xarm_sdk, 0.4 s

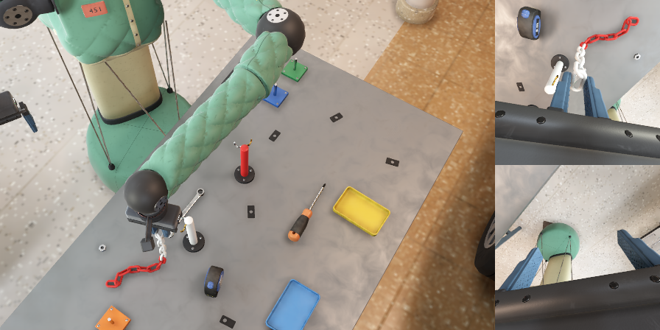R 526 -368 335, 0 0 -100, 0 -100 0, 110. L 848 -139 217, 0 0 -100, -66 -75 0, 20. Base. Camera 1349 -172 1397, -42 22 -88, 45 89 1
right.set_servo_cartesian([525.9, -368.3, 335.3, -180.0, 0.1, 0.0])
right.set_gripper_position(850)
left.set_servo_cartesian([848.2, -139.3, 217.3, 180.0, 0.0, -41.1])
left.set_gripper_position(153)
base.move(0.0, 0.0, 0.0)

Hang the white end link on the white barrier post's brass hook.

right.set_servo_cartesian([525.6, -368.5, 335.3, -180.1, 0.1, 0.0])
left.set_servo_cartesian([852.3, -117.4, 198.1, 180.0, 0.1, -41.9])
left.set_gripper_position(0)
